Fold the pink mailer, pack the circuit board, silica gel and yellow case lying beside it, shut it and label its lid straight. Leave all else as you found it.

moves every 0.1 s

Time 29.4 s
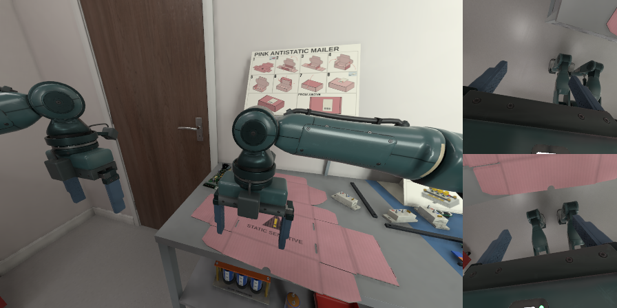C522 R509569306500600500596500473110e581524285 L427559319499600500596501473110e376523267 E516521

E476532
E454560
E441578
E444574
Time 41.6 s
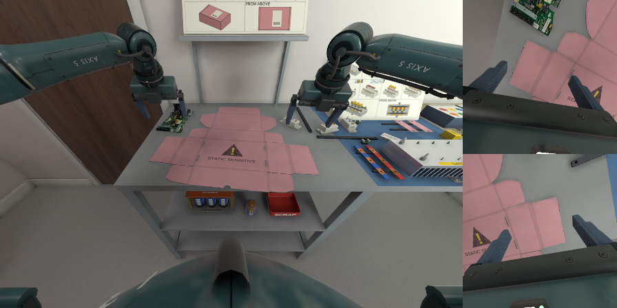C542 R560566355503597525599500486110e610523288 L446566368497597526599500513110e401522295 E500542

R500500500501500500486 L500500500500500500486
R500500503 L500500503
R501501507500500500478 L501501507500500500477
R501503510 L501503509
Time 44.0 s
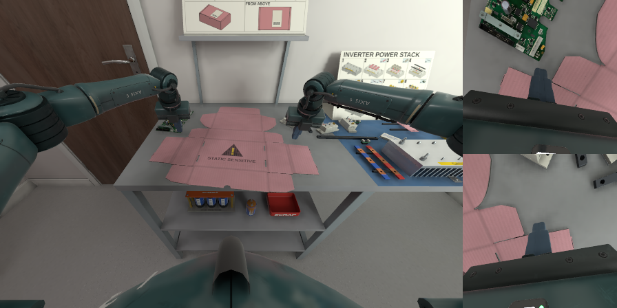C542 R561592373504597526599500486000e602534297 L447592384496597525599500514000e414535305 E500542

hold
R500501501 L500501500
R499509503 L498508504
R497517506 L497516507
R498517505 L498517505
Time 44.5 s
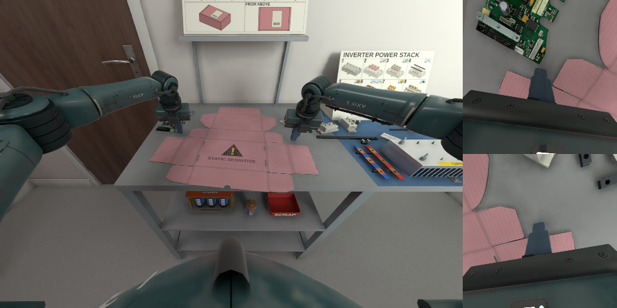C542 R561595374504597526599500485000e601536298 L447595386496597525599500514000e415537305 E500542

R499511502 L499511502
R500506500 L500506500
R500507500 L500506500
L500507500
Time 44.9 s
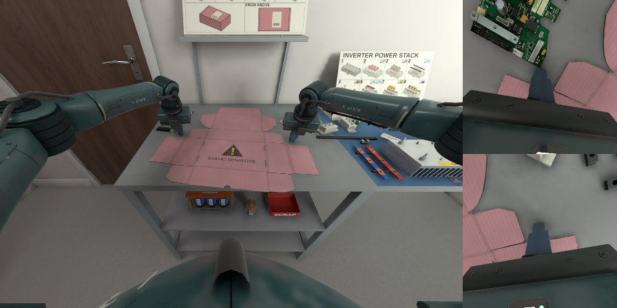C542 R561597375504596527599500486000e600537299 L447598387496597526599500514000e416538306 E500542

hold
hold
R500505494 L499504495
R499502489 L499503489
R499502483 L498503481
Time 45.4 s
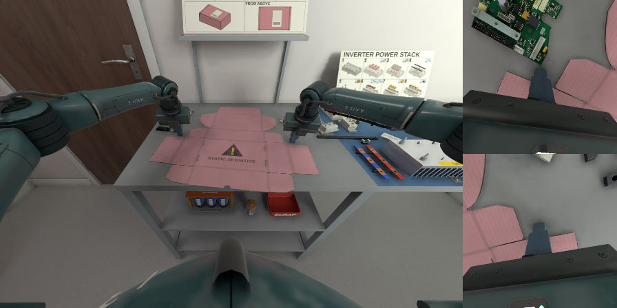C542 R560597372504596527599500486000e602537297 L446597384496596526599500514000e413537305 E500542

R499502481 L498503475
R498502481 L497503472
R498502480 L497503470
R498502479 L497504467
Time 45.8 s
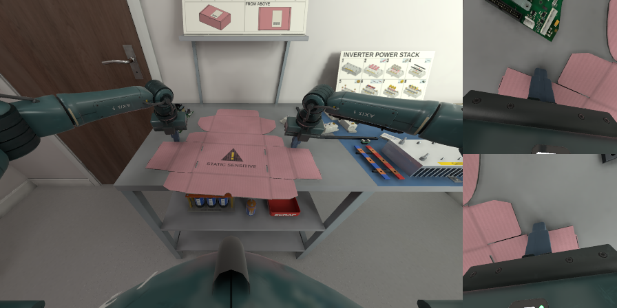C542 R560597365504596526599500486000e606536294 L446597375496596527599500514000e404536300 E500542

R499502478 L497504465
R498502477 L497504463e478494484
R498502477 L497504463
R498502478e509496491 L497505464
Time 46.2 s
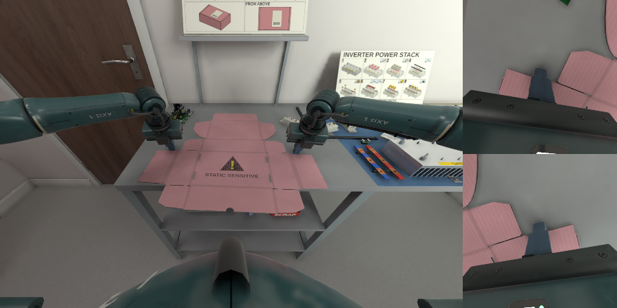C542 R559597355504596526599500486000e611536290 L444597360496596527599500514000e395534293 E500542

R499502481 L498505467
R499502483 L498505471
R499502486 L498505476
R499502492 L499505484
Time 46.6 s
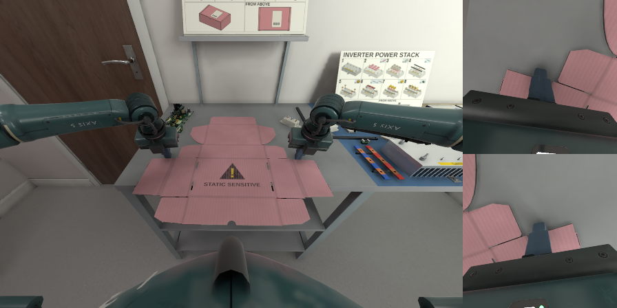C542 R559597349504596527599500485000e614535287 L444597350496596528599500514000e389534288 E500542

hold
hold
hold
R500490502 L499493498
R499479505500501501500 L501481499498500500517
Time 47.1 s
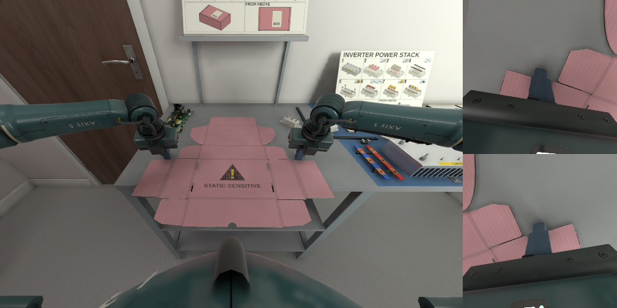C543 R559596348504597526599500485000e614535286 L444596349496597526599501514000e389533288 E500542

R498477509500508510500 L508476496500502499500
R497486510498515520500 L518481486500504500532
R498491511496519525500 L531486473500505500500
R498491511494519525500 L542487463499505500532
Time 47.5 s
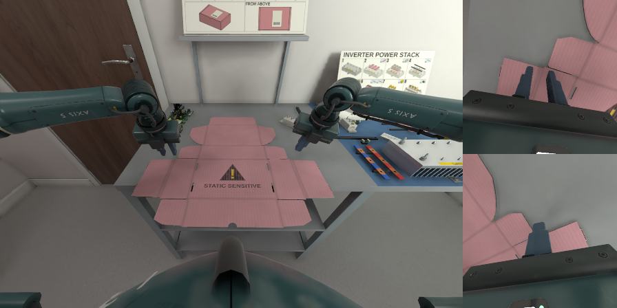C542 R558589353486596524592522467000e616535284 L451587343497596526600500509030e390530288 E500542

R499491512493519525500 L548490456499505500500
R499493513491519524500 L551492454500505500531e524486516
R499494513489518524500 L548495455500505500500e528486517
R498494513488517524500 L545497458500504500523e531487518
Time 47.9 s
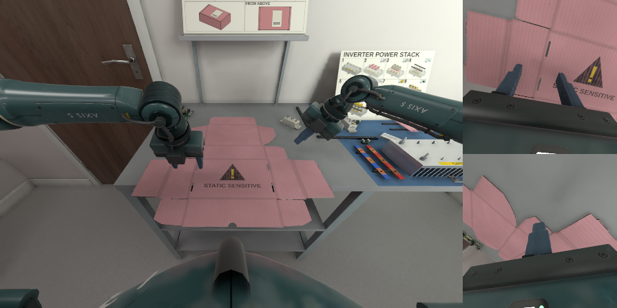C542 R557585358458589519566544440000e618539283 L472583324499597526600501501066e399524295 E500542

R498494513487516523500 L540502462
R497495512485515522500 L536507465500501499515
R496496511483515522500 L534513467
R495497510482514521500 L531516469499501500511
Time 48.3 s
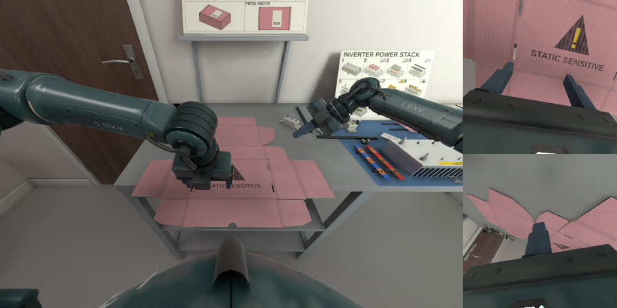C542 R556583363434574513534544417000e616544285 L488586308500596526600500499090e414522302 E500542

R496500509484511518500 L524518476
R495505509486508514500e490509509 L517518484500500500500
R493510508487507512500e489508511 L509517492
R492513508486506511500 L503516497
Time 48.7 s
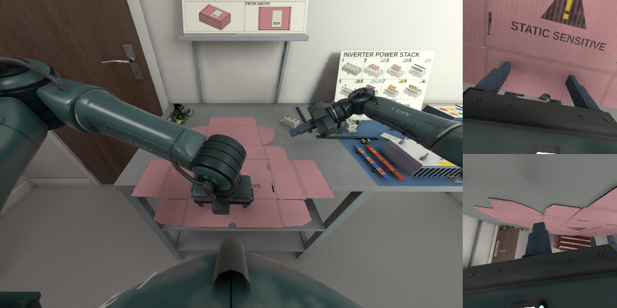C542 R553585367420560508513529405000e612548289 L496593301499597526600501499100e426525307 E500542

R491516507485506511500 L500515500
R490516507485506511500 L499515501
R489515506485505511500 L499515501
R486511506486504511500 L499514501
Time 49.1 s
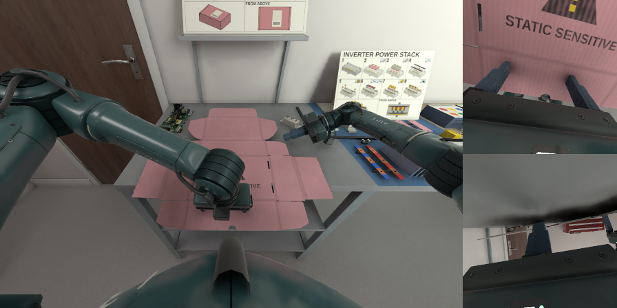C542 R549591370412547503502508400000e604555294 L496600301500597526600500499100e426529308 E500542

R476508505491502509500 L499509501
R466505503497501507500 L500503501
R464502502
R468501502
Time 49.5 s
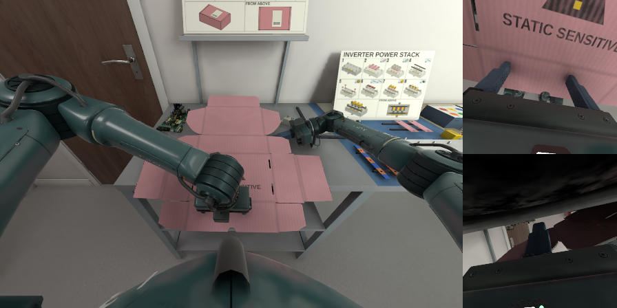C542 R537593371407538501499500400000e598559298 L496602301500597526600500499100e426530308 E500542

R481500501
R493500500
hold
hold
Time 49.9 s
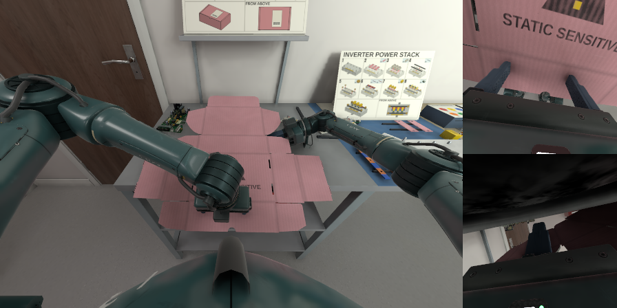C542 R532593372408538501499500400000e597559298 L496602301500597526600500499100e426530308 E500542

L500494501502500500505
L500487501503500500510
L500484501504500500500
L502483504506500500500
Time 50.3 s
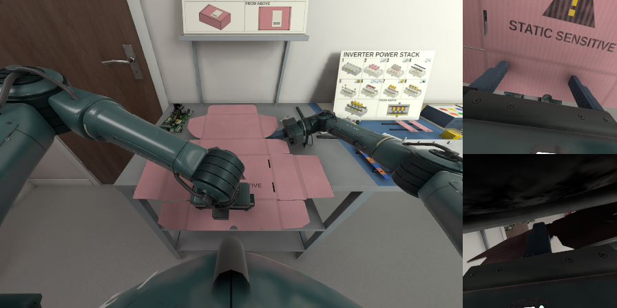C542 R532593372408538501499500400000e597559298 L496597302500595530600500499110e426527307 E500542

L508480522516500500500
L514479541527500500500
L517487549526500500500e523486500
L516498547519501500500
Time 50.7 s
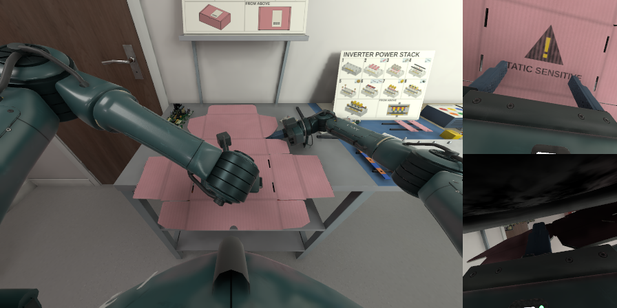C542 R532593372408538501499500400000e597559298 L500590316500583556600500500110e433521307 E500542

L512506539515501500500
L509509530514501500500
L505511517509500500500
L502512507
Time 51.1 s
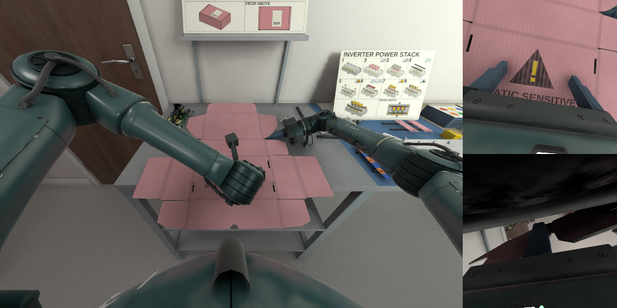C542 R532593372408538501499500400000e597559298 L505594329500570571600500499109e439523308 E500542

L500514502500500500500
R500500500500500501500 L499518502
R500500501 L499517501
hold
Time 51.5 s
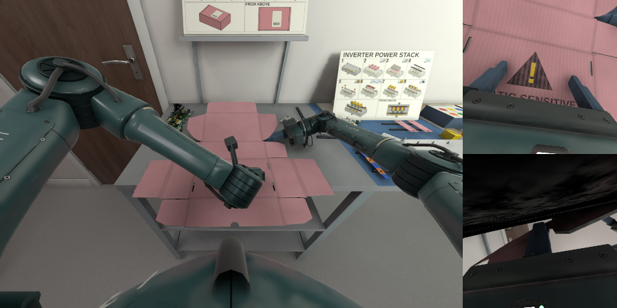C542 R532593372407538501499501400000e597560299 L505595330502568573600498499110e439525309 E500542

hold
hold
R499490504500499500500
R497481507500497500517
R494476506500497499500
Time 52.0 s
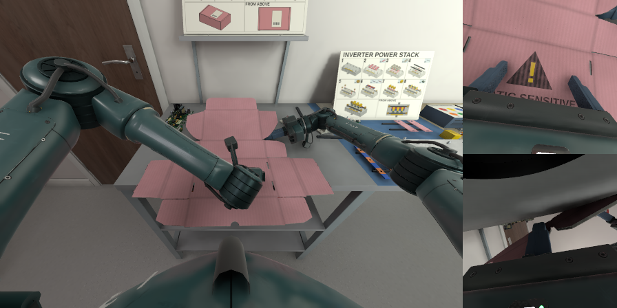C542 R531590373408538499501501400001e595558300 L505595330502568573600497499110e439525309 E500542

R493475503500498499540
R492476501500497498533
R490477500500497498540
R488478498499497498540
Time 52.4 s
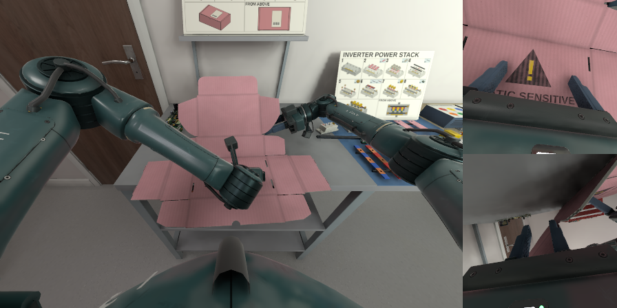C542 R529581373409541496505502400037e593553302 L505595330502568573600498499110e439525309 E500542

R489480495499496498540
R491483494499496497540
R492486491499496496540
R492488484499496496532e511486494
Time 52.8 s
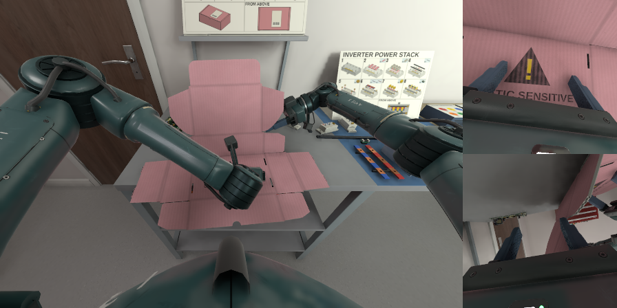C542 R527575371411546492510502401073e593549302 L505594330502568574600498499110e439525309 E500542

R492491476499497497500
R492494473498498497500
R499500475499499496500
R500502476499499496500
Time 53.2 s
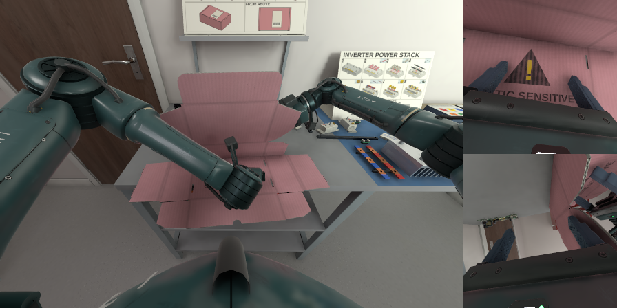C542 R526572360414550489513502401096e602545297 L505595330502568573600497499110e439525309 E500542

R500504477499500496500
R500506478499500496500
R500509478500500496500
R501512479500500497500
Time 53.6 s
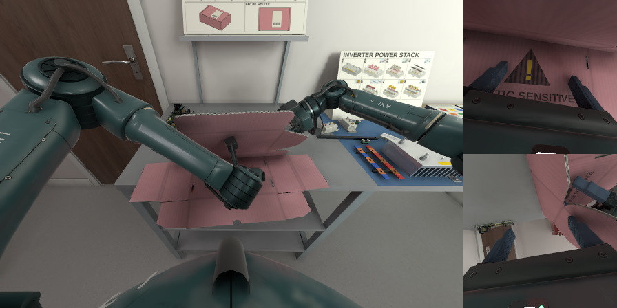C542 R526574351417556490513502401095e609544292 L505595330502568573600497499110e440525309 E500542

R500513480499499497500
R500510486 L497515498
R500506496
R499498510499499501500
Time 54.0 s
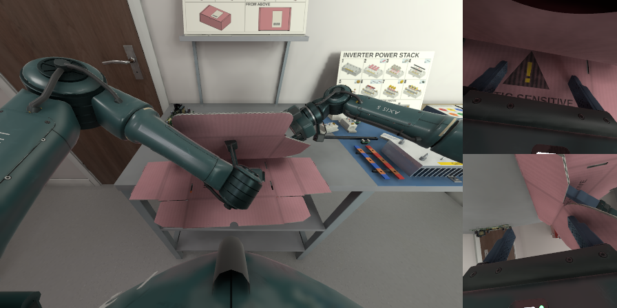C542 R526576346419557491513501401095e612544289 L505595330502568573600497499110e439525309 E500542

R499491523499499504500
R500490533499499505500
R500494537499500506500
R500498539499501506500
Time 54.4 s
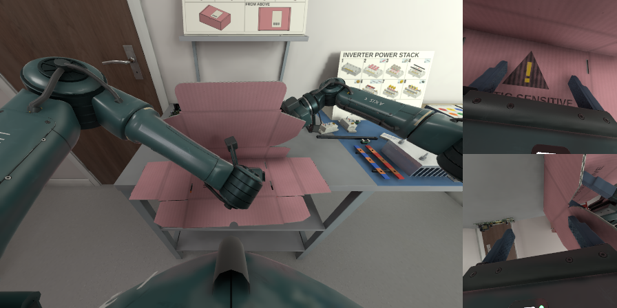C542 R526572356416553488514500401096e604545296 L505595330502568573600497499110e439525309 E500542

R501504538500503506476
R502509532500504505500
R503514524500504505460
R505517516500505505460
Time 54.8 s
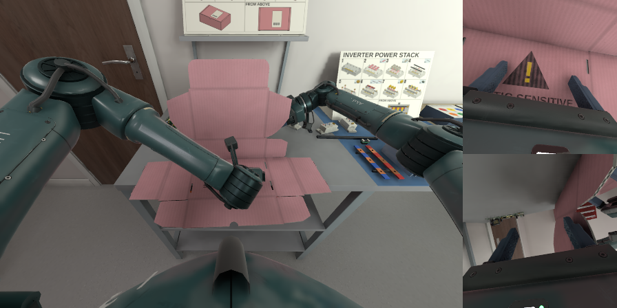C542 R526574370411545491510500401081e593549303 L505595330502568573600497499110e440525309 E500542

R506518510500504504466e498508500
R505512506500503502500
R502505503
hold
